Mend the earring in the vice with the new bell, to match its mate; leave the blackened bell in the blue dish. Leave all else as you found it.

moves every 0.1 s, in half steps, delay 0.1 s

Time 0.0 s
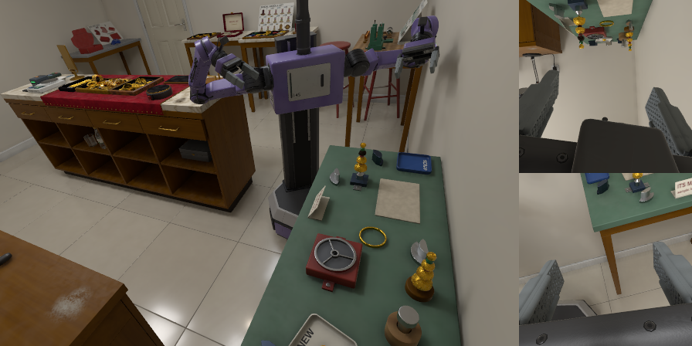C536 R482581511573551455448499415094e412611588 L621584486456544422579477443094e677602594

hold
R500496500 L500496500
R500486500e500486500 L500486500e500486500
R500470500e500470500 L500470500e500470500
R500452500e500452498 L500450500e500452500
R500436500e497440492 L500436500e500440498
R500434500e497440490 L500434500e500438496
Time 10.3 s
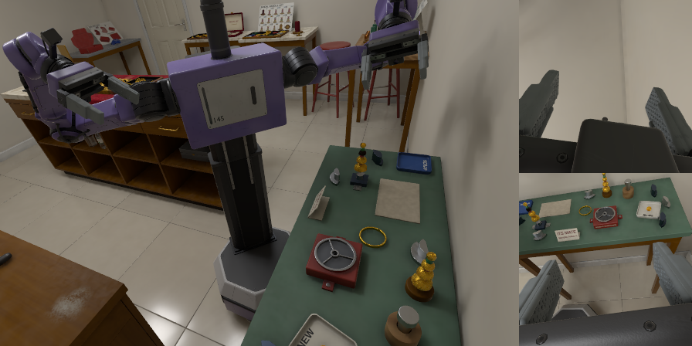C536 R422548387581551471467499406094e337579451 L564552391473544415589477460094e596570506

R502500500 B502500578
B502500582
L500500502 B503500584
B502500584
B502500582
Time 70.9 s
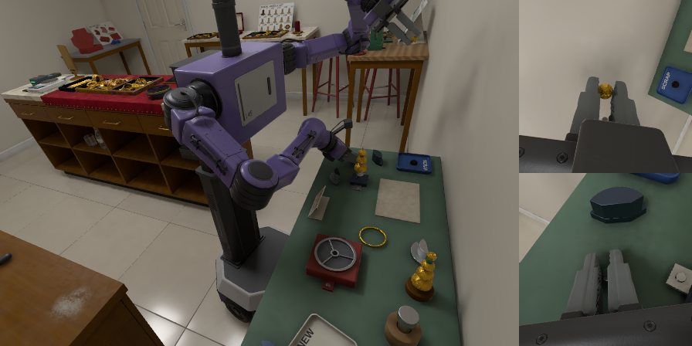C536 R569641451574566517522500402012e485594370 L595547441556562445437575520016e585562536

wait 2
R500482500
R500464500
R499440490500502500500
R498424478500504500500
R496408454500510500500
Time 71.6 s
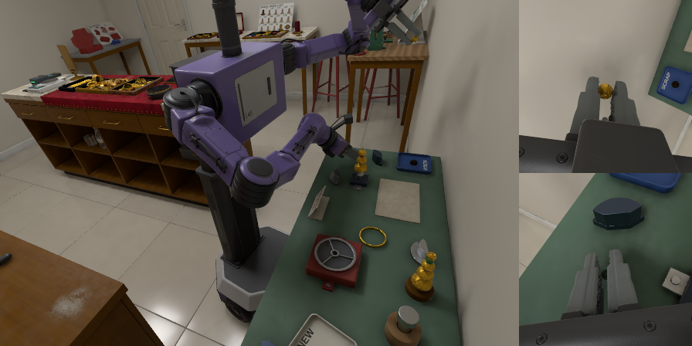C536 R569636450574566517522500402011e486592369 L595547441556562445437575520016e585562536

R492396434500514500500
R490388419500518500500
R488384413500520500500e460436456
R489386411500520500500e458438462
R490392415498520500500e459444466
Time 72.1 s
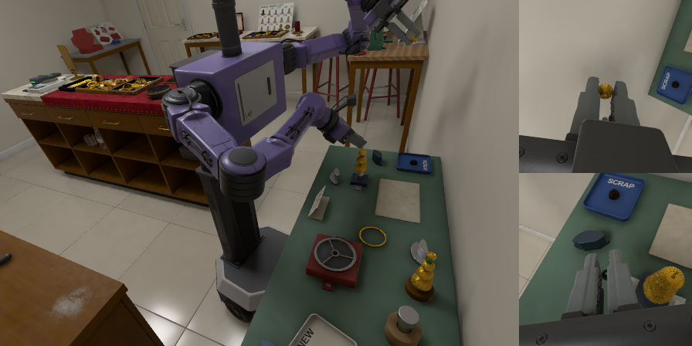C536 R567616437575565509512500401011e481580362 L595547441556562445437575520016e585562536

R491420425498516500500e461458474
R492454440500514502500e466474477
R494492460
R498516478
R499520492
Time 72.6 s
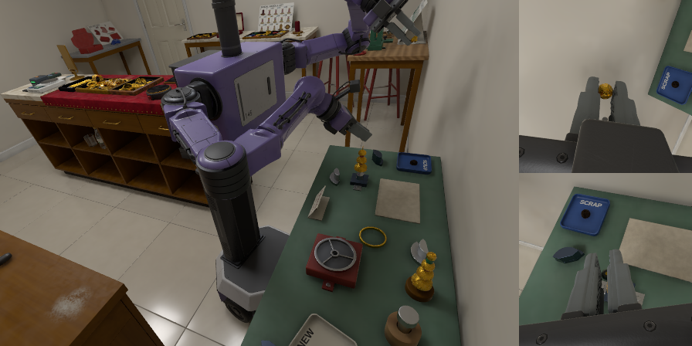C536 R565604424575566502503500400011e474573357 L595547441556562445437575520016e585562536

R500516498
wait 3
R500500500
hold
R500502500
hold
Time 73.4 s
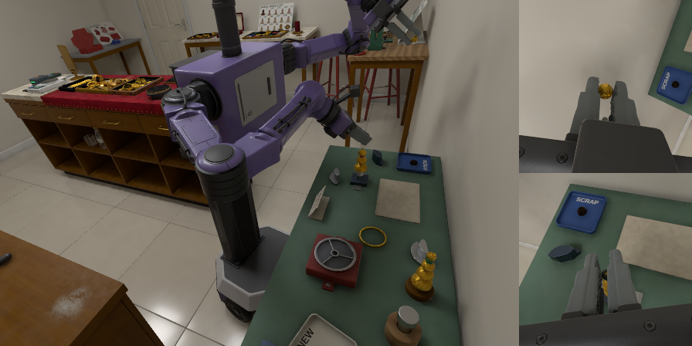C536 R565606424575566502502500400011e473574356 L595547441556562445437575520016e585562536

R500506500
R500510500
R500512500
R500514500
R500512500
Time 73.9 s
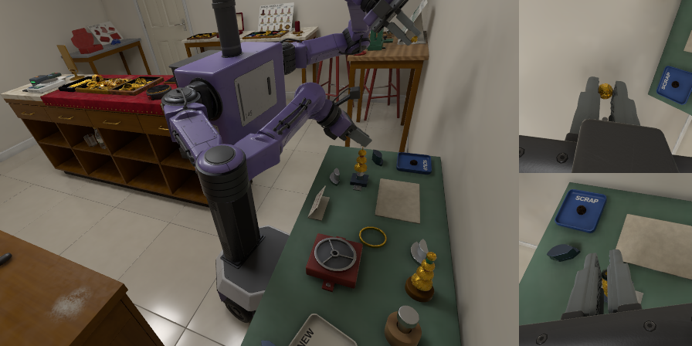C536 R565608424575566502502500400011e473575356 L595547441556562445437575520016e585562536

R500512500
R500512500
R500512500
R500514500
R500512500
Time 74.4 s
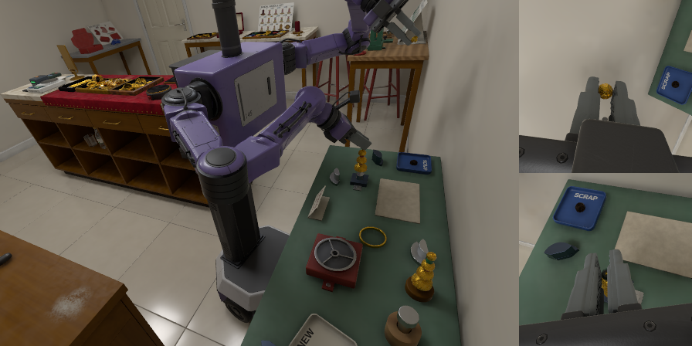C536 R565610424575566502502500400011e473576356 L595547441556562445437575520016e585562536

R500510500
hold
hold
hold
R500500500500500500517 L496508496500496504500
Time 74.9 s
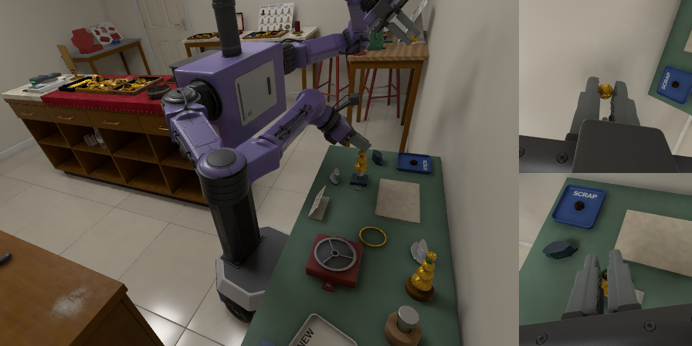C536 R565612424575566502502500400011e473577357 L595546441556562445437575520016e585562536

R498498498 L491518495503490510500
R490486499 L483534490504482518500
R478468498 L475546486504474524500
R465450495 L468556483505466528500
R454440486500504500500 L464560481505462530500
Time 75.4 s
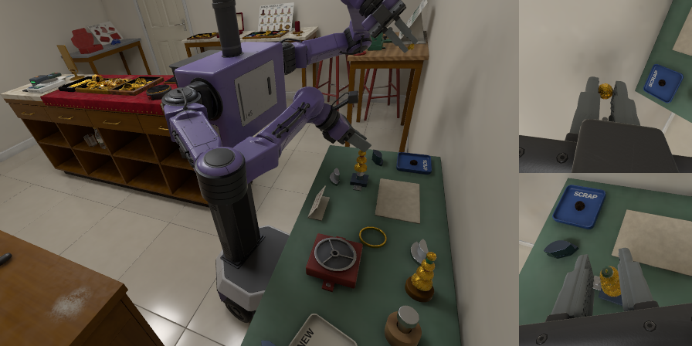C536 R564609424575566502502500400028e472576356 L592552440555568451429569515016e586561533

R452440456500512500500 L464564481507460531500
R450450422500520502500 L462564482507460533500
R453460388500530502500 L462564482505462534500
R455470364500536502500e399482474 L462564480505462534500
R456476352500538502500e392490480 L462564480505462534500
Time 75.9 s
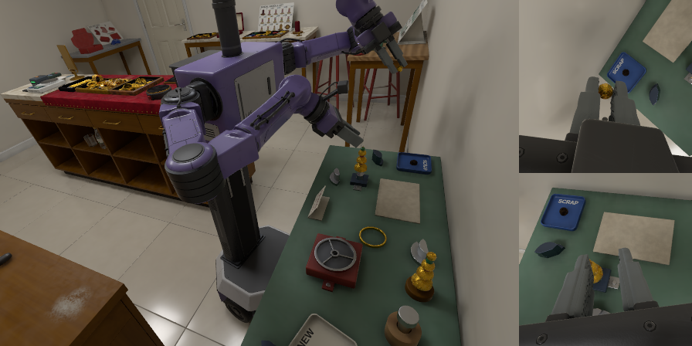C536 R555599412575566494492500400028e462569352 L585564436550581468414552497016e586558523

R455476346500540504500e394492486 L462564480507460533500
R455478346500540504500 L460562480505460534500
R455478346500542504500 L460564480505460534500
R456480352498540502500 L460564480505460534500
R458478359498538502500 L460564480505462534500
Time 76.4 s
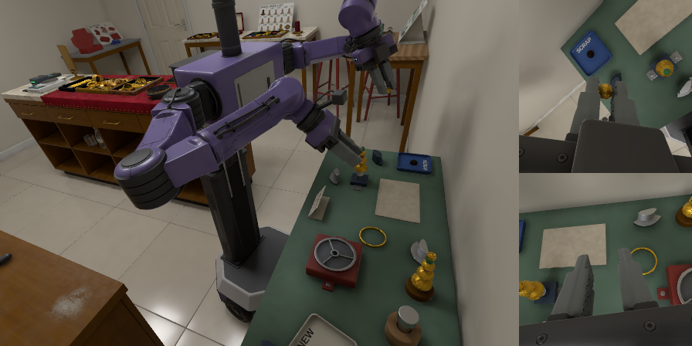C536 R546595383569568475466501406028e441567349 L578576432537591483409532474016e586560513

R465484387500530502500 L458564478507462533500
R474488416500524502500 L458562478505462532500
R485492451 L458562478505460532500
L460562478505460532500
L460560480505462534500
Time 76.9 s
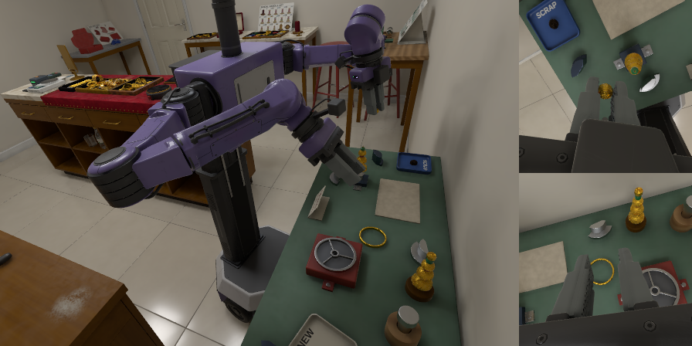C536 R540592364563568464450500413028e430566350 L570588428519598494414514452016e585567504

R500500498 L462560480505464532500
L466562481504470526500
L474566484504476520500
L483562492
L492554497501492506500
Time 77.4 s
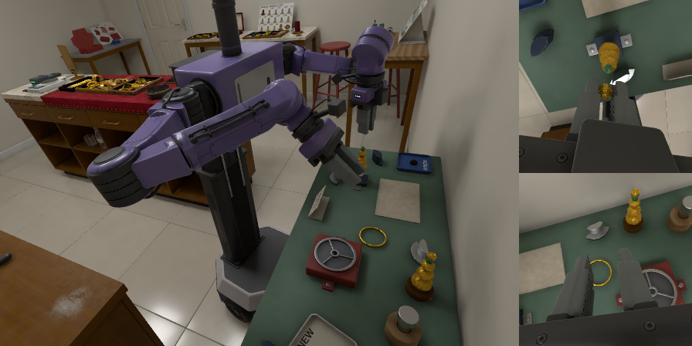C536 R540592363563568463449500414028e430566350 L563600424502600500424501434016e582579498

L496536500
L498520500
hold
hold
hold
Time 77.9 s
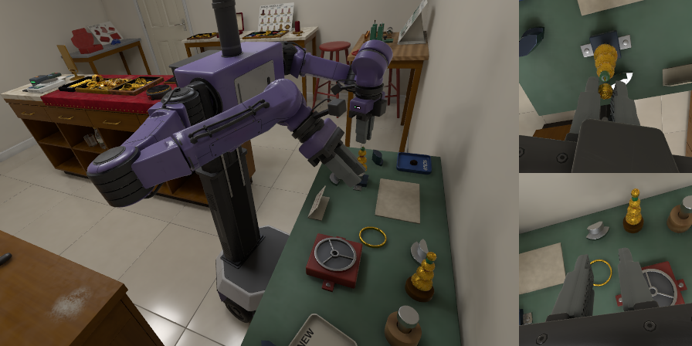C536 R540592363563568463449500414028e430566350 L562606424500600500426500433016e581586498

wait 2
L502504500
L502508502
L502512502
L502512502
L500512500
L500512500
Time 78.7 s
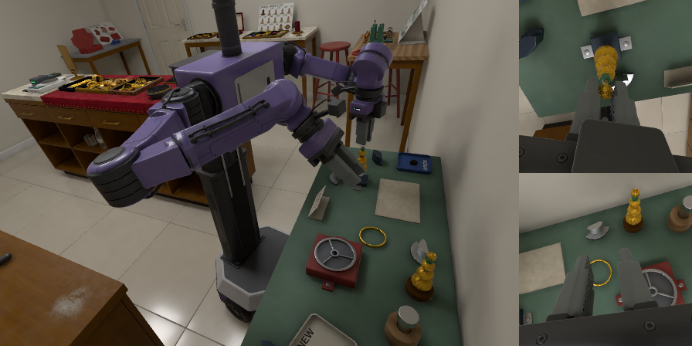C536 R540592363563568463449500414028e430566350 L563608424500600500426500433016e580588498

L498514500
L500514500
hold
hold
hold
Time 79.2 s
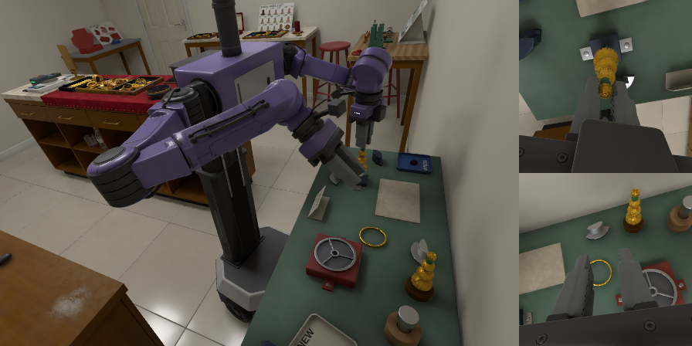C536 R540592363563568463449500414028e430566350 L563610424500600500426500433016e580589499

R500500500
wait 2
L500502500500546500500
L500502500500592500500
L500502500500632500500
L500502500500650500500
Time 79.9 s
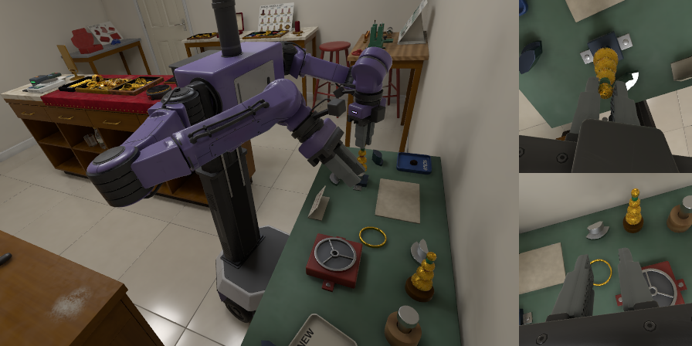C536 R540592364563568463449500414028e430566350 L563610424500600500411500454016e580589499

L500502500500654500500
L500502500500656500500
L500502500500656500500
L500502500500656500500e511462511
L500502502500656500500
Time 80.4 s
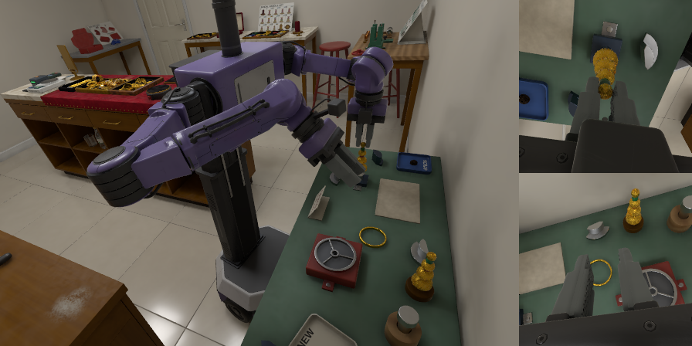C536 R540592363563568463449500414028e430566350 L563610424499600500414500552016e583582501

L500502502500656498500
L500502502500656498500
L500502502500656498500
L500502502500656500500e505466508
L500502502500656500500
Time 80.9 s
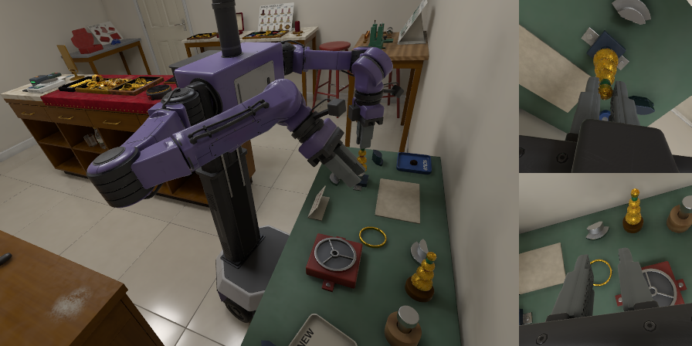C536 R540592363563568463449500414028e430566350 L563611424500600500501500600016e585574503

L500502502500654500500
L500502500500654500500
L500502500500656500500
L500502500500656498500
L500502500500656498500e501470506
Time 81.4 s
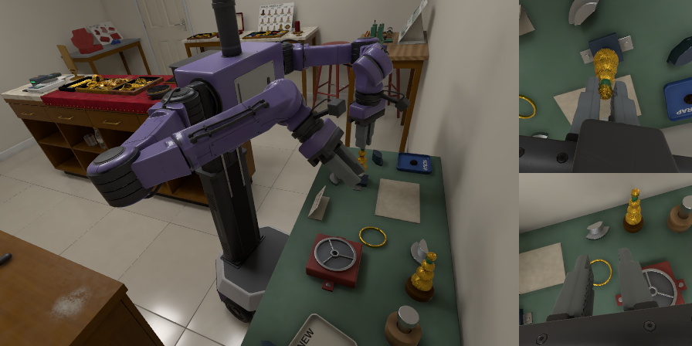C536 R540592363563568463449500414028e430566350 L563611424499600500586501550016e585567504

L500502500500656500500
L500502500500656500500
L500502500500656500500
L500502500500656500500
L500502500500656500500e498476504
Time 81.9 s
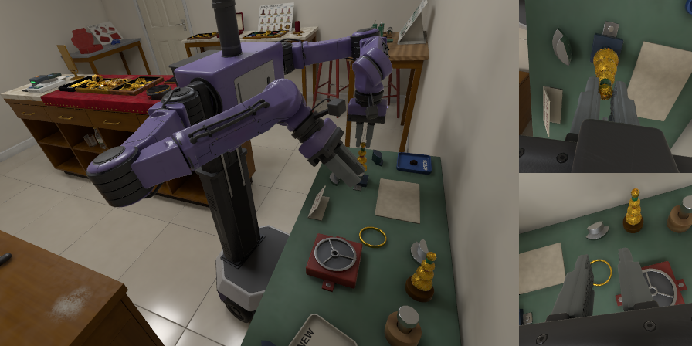C536 R540592363563568463449500414028e430566350 L563611424500600500592500461016e585560505

L500502500500656500500
L500502500500656500500
L500502500500656500500
L500502500500656500500
L500502502500656500500e496480500
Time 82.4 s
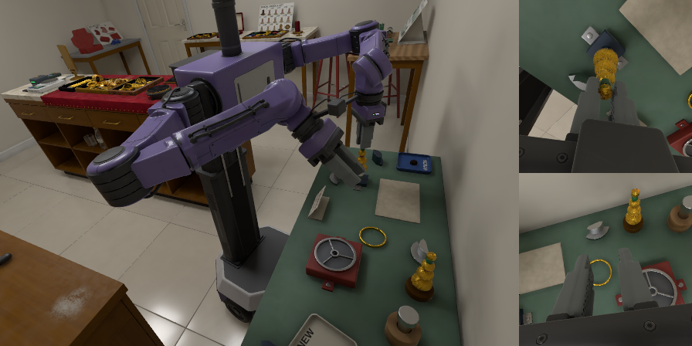C536 R540592363563568463449500414028e430565350 L563611424500600500503500400016e584555505

L500502502500658500500
L500502502500658500500
L500502502500650500500
L500502502500610500500
L500502502500564500500
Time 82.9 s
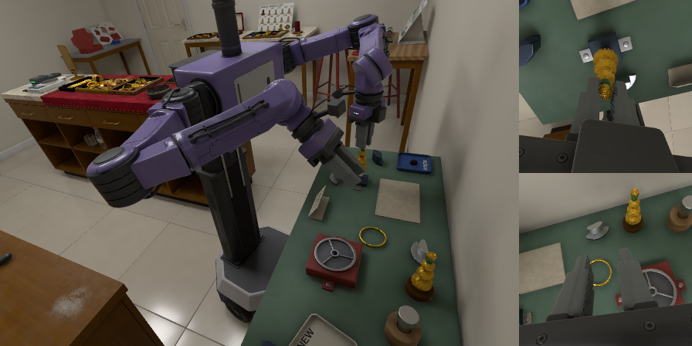C536 R540592363563568463449500414028e429566350 L563611424500600500421500439016e583551505

hold
hold
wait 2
L500500500500500500500
hold
hold
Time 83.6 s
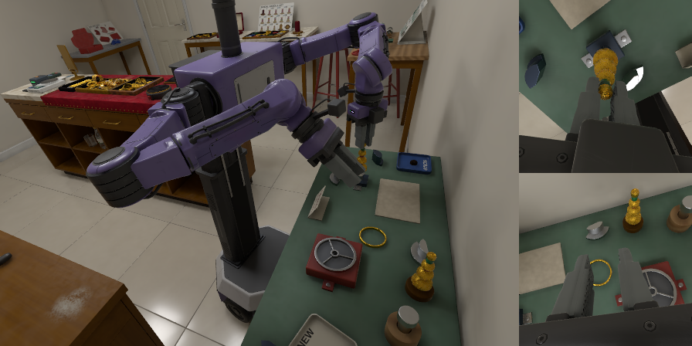C536 R540592363563568463449500414028e430566350 L563611424500600500407500463015e583549505

hold
L500500502500498500510
hold
hold
L500500500500500500500
L500500500500498500500
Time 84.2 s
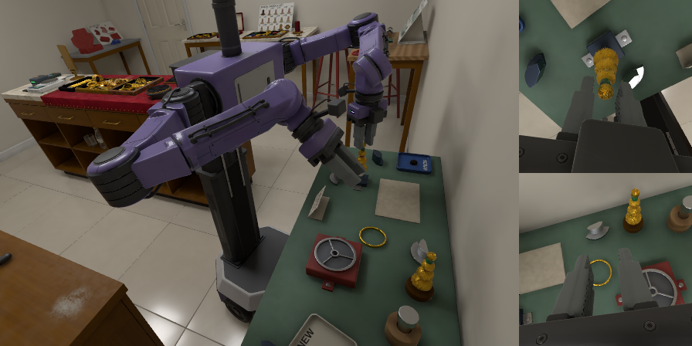C536 R540592363563568463449500414028e430566350 L563611424499600500407500463025e583549505

L500500500500464500500
L500502500500418500500
L500502500500376500500
L500500500500354500500
L500500500502346500500e504520498
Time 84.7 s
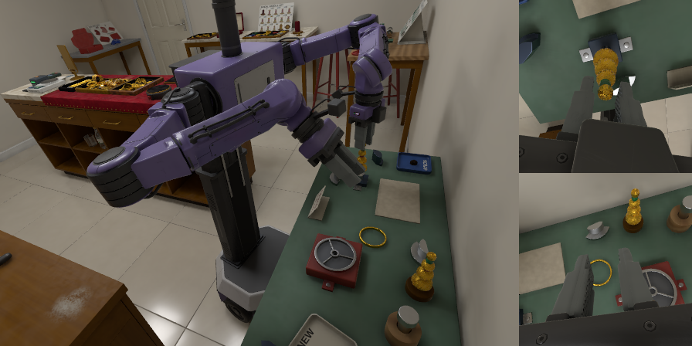C536 R540592363563568463449500414028e430566350 L563611424500600500430500429025e583550505

L500500500502344500500
L500500500500344500500
L500500500500344500500e506530501
L500500500500344500500
L500500502500344500500
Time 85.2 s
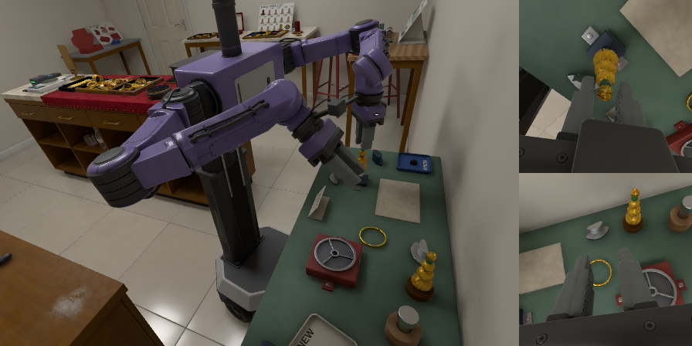C536 R540592363563568463449500414028e430566350 L563611424500600500525500403025e584554505

L500500500500344500500
L500500500500344500500
L500500500502344500500
L500500500502344500500e501534494
L500500500502344500500
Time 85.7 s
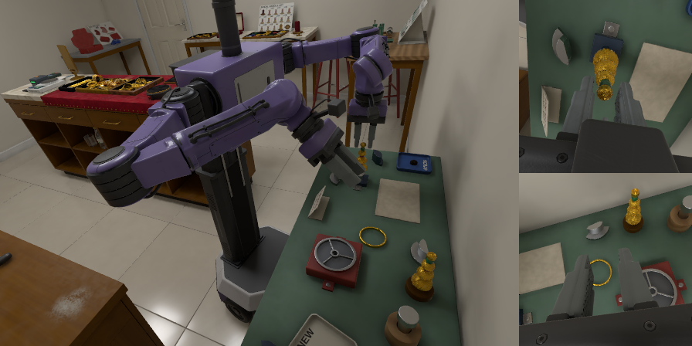C536 R540592363563568463449500414028e429565350 L563611424499600500596501472025e585559505

L498500500500344498500
L500500500500344498500
L498500500500344498500
L500500500500344500500
L500500500500344500500
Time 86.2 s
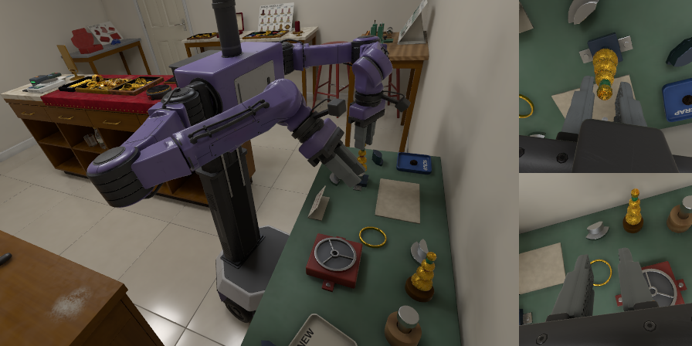C536 R540592363563568463449500414028e430566350 L563611424500600500580500561025e585566504

L500500500500344500500e498542496
L500502502500344500500
L500500502500344500500
L500500502500344500500
L500500500502344500500
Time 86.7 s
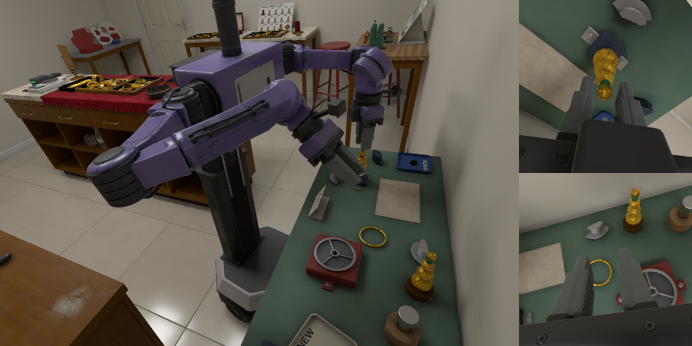C536 R540592363563568463449500414028e430566350 L563611424500600500478500598025e585573503

L500500500502344500500
L500500500500344500500
L498500500500344500500
L500500500500344500500
L500500500500344500500
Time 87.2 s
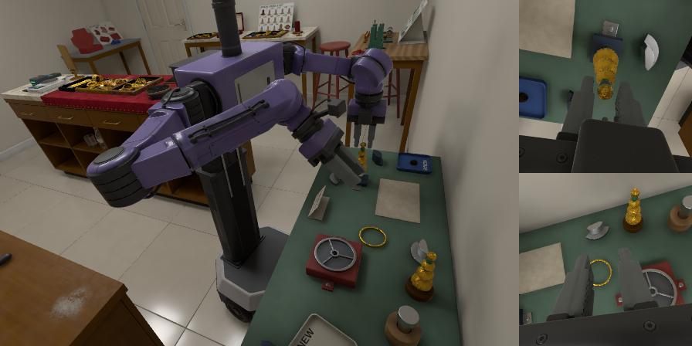C536 R540592363563568463449500414028e430566350 L563611424500600500405500531025e583580502

L500500500500344500500
L500500500500346500500e480550484
L498500500500380500500
L498500500500426502500
hold
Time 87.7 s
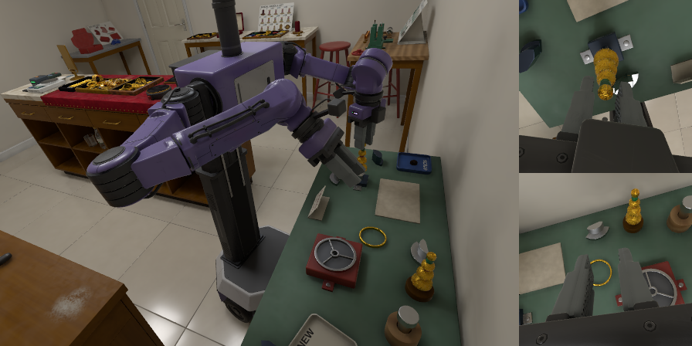C536 R540592363563568463449500414028e430566350 L563611424500600500417500444025e580589499

L500500500500490500500
hold
hold
hold
L500500500500500500496
hold
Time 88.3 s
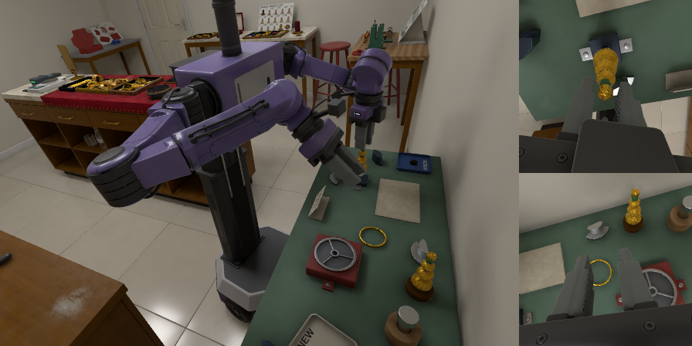C536 R540592363563568463449500414028e430565350 L563611424500600500426500432025e579590499

L500500500500500500496
L500500500500500500496
L500500500500500500496
L500500500500500500496
hold
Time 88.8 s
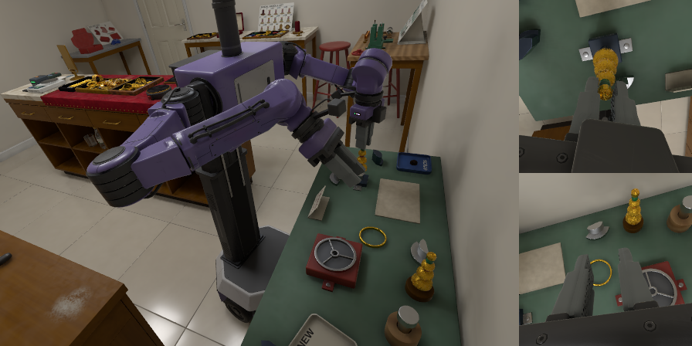C536 R540592363563568463449500414028e430565350 L563611424500600500426500432016e579590499

hold
L500500500500504500496
L500500502500538500500
L500500502500584500500
L500500502500624500500
L500500500500646500500
L500500500500652500500
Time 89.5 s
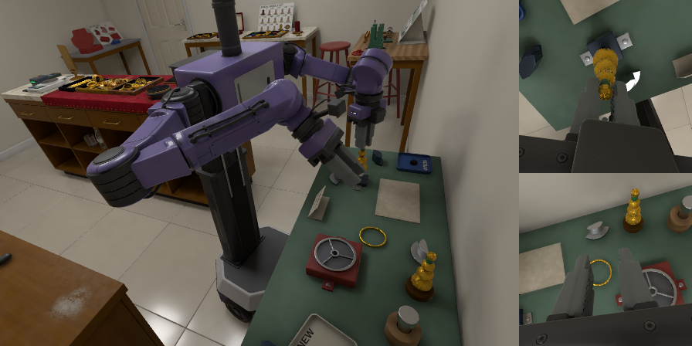C536 R540592363563568463449500414028e430565350 L563611424500600500413500451016e580588500

L500500500500656500500
L500500502500656498500
L500500502500656498500
L500500502500656498500e511460511
L500500502500656500500
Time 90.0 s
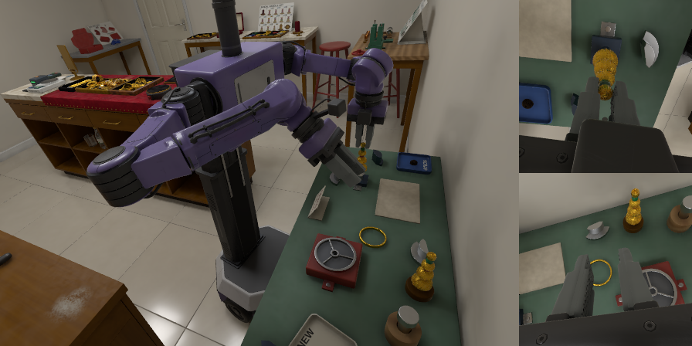C536 R540592363563568463449500414028e430565350 L563611424499600500418500557016e583581502

L500500502500656500500
L500500502500656500500
L500500502500656500500
L500500502500656500500e505462508
L500500502500656500500
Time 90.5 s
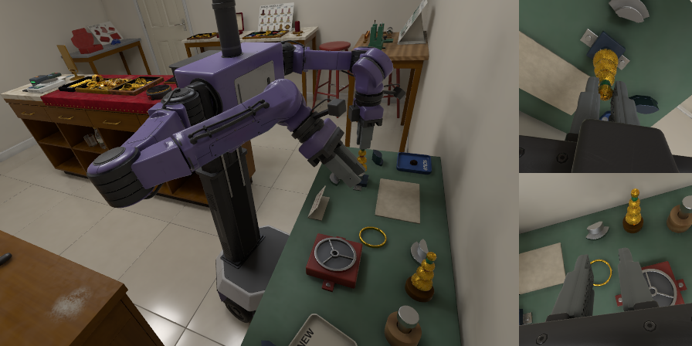C536 R540592363563568463449500414028e430566350 L563611424499600500507500600016e585573503

L500500502500656498500
L500500502500656498500
L500500502500656500500
L500500502500656500500e501468506
L500500502500656500500
